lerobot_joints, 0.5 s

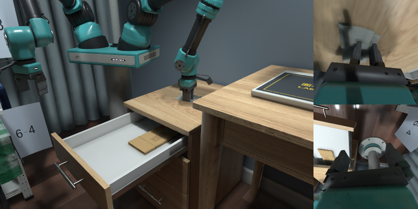R joints -24 60 107 -42 28 64, 585 20 751, 0 0 -100, 0 -100 0, 94. L joints 62 49 136 25 -24 -2, 132 503 614, -1 0 -100, 99 -10 -1, 24. Camera 1087 784 1011, -83 -39 -40, -42 91 -3
{"right_j1.pos": -23.7, "right_j2.pos": 60.1, "right_j3.pos": 107.0, "right_j4.pos": -42.4, "right_j5.pos": 27.7, "right_j6.pos": 64.0, "right_grip.pos": 100, "left_j1.pos": 61.8, "left_j2.pos": 48.9, "left_j3.pos": 135.9, "left_j4.pos": 24.8, "left_j5.pos": -24.1, "left_j6.pos": -1.7, "left_grip.pos": 25}

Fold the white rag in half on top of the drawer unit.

{"right_j1.pos": -23.7, "right_j2.pos": 60.1, "right_j3.pos": 107.0, "right_j4.pos": -42.4, "right_j5.pos": 27.7, "right_j6.pos": 64.1, "right_grip.pos": 100, "left_j1.pos": 62.6, "left_j2.pos": 49.2, "left_j3.pos": 135.2, "left_j4.pos": 27.4, "left_j5.pos": -23.7, "left_j6.pos": -5.0, "left_grip.pos": 15}
